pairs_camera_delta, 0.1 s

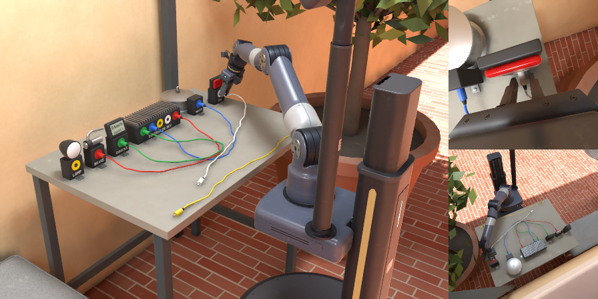R 0 -242 2254, -33 70 63, 58 -37 72, 26. Base. Camera 886, 1 -89 -46

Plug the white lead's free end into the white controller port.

position x=+2 y=-2 z=-4 | base forward=+0 left=+0 turn_left=+0.0
